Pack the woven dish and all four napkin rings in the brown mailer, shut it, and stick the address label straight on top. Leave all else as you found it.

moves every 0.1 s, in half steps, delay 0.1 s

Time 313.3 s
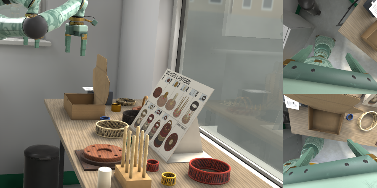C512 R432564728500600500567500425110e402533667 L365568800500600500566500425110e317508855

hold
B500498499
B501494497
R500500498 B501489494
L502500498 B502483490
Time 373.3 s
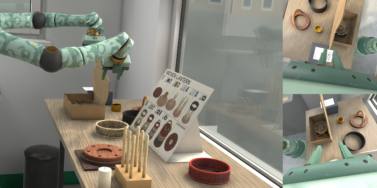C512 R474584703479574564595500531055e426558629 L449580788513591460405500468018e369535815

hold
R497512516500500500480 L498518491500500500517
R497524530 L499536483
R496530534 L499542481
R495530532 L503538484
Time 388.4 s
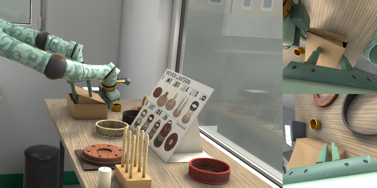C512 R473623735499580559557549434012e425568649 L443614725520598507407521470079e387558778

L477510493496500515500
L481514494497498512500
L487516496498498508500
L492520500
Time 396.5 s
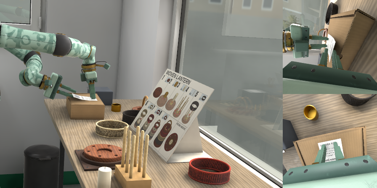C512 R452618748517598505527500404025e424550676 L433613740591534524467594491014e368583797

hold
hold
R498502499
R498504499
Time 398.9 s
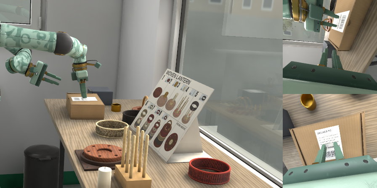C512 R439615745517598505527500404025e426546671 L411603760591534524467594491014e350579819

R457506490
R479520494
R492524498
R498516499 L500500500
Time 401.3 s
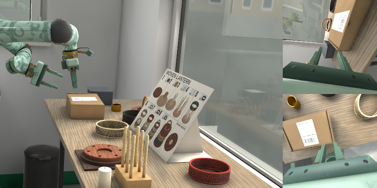C512 R435598713517598505526501403025e429533638 L412604760591534524467594491050e350579819

R501480419
R500482435
R501490463
R500496485
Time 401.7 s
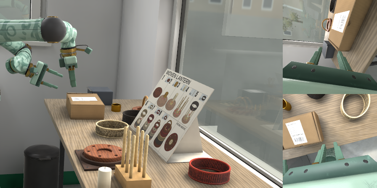C512 R435595700517598505526501403025e426531625 L412603760591534524467594491050e350579819

hold
hold
hold
hold
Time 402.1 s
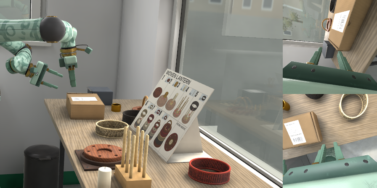C512 R435595699517598505526500403025e426531625 L412604760591534524467594491050e350579819

hold
hold
hold
hold
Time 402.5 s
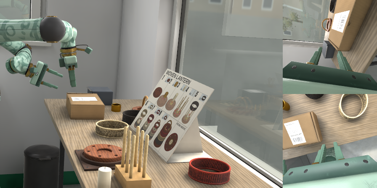C512 R435595699517598505526500403025e426531625 L412604760591534524467594491050e350579819

hold
hold
hold
hold
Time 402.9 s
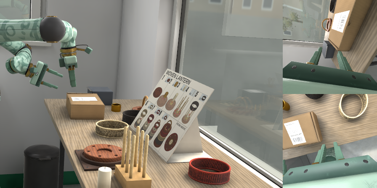C512 R435595699517598505526500403025e426531625 L412604760591534524467594491050e350579819

done
